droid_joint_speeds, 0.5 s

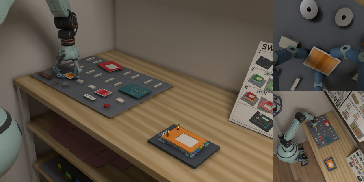R joints -26 40 100 -10 33 -56, 438 217 16, 0 -4 -100, -1 100 -4, 51, tips 0 -33 136, 30 16 137, -29 16 137. Torso joints 272. Base. Camera -264 -878 580, 64 62 -44, 70 -71 2

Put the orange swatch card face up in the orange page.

[0.00, -0.04, 0.01, 0.01, 0.04, -0.01, 0.67, 0.000, 0.000, 0.000, 0.000, 0.000, 0.000, 0.000, 0.000, 0.000, 0.000, 0.000, 0.000, 0.000]
